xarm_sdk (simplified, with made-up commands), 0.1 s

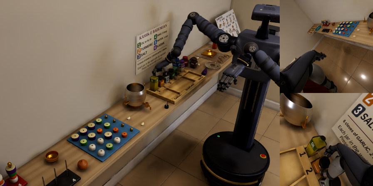R 301 -583 103, 2 2 -100, 56 -83 -1, 50, tips 15 14 125, 24 79 126, 6 79 125, -10 40 60, -22 40 54. L 545 15 367, 0 0 -100, -93 37 0, 96, tips 15 12 123, 21 -106 124, 4 -106 125, -13 -107 122, -28 -104 102. Base. Camera 1940 500 1192, -67 -52 -53, -62 79 1
right.set_servo_cartesian([300.8, -583.1, 102.6, -179.7, -1.4, 34.2])
right.set_gripper_position(439)
right.move_thumb(14.6, 14.2, 124.5)
right.move_index(24.4, 78.9, 125.7)
right.move_middle(5.9, 78.8, 125.4)
right.move_ring(-10.3, 40.3, 60.3)
right.move_little(-21.7, 40.3, 53.8)
left.set_servo_cartesian([545.4, 15.2, 367.1, 179.8, 0.1, -111.6])
left.set_gripper_position(850)
left.move_thumb(15.0, 12.0, 123.1)
left.move_index(21.1, -105.7, 124.2)
left.move_middle(4.0, -106.2, 125.3)
left.move_ring(-12.6, -106.9, 121.5)
left.move_little(-28.2, -104.4, 102.2)
base.move(0.0, 0.0, 0.0)

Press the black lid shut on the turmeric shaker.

right.set_servo_cartesian([300.5, -582.8, 103.0, -179.7, -1.4, 34.2])
right.set_gripper_position(442)
right.move_thumb(14.7, 14.1, 124.5)
right.move_index(23.4, 79.3, 125.7)
right.move_middle(5.8, 79.4, 125.3)
right.move_ring(-10.4, 40.1, 62.4)
right.move_little(-20.9, 38.8, 58.5)
left.set_servo_cartesian([545.5, 15.2, 367.0, 179.8, 0.1, -111.5])
